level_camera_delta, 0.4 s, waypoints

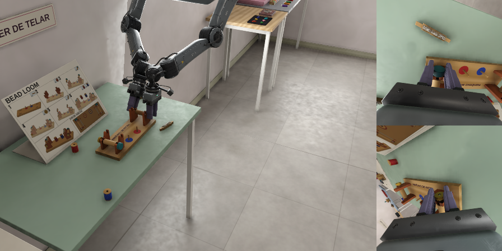R -266 893 1429, -25 79 -56, 32 62 72, 23. L -162 892 1379, -6 99 -14, -41 -15 -90, 29. Base. Camera 952, 1 57 82, 100 -1 0

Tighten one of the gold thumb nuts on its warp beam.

R497501499542501481477 L501501501444499526473 B500500500
